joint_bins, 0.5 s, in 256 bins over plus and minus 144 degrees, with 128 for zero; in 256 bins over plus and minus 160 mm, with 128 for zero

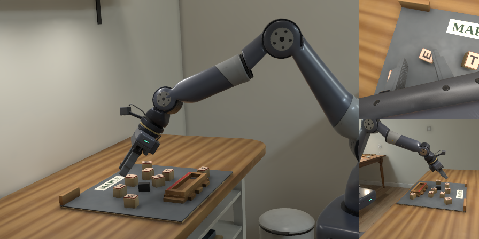R joints -25 44 68 18 35 -27, 642 314 90, 44 39 -81, 65 -76 -1, 43. Torso joints 385. Camera -229 1290 485, 56 -81 -20, -83 -56 -5

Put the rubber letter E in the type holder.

121 128 130 91 130 188 101 128
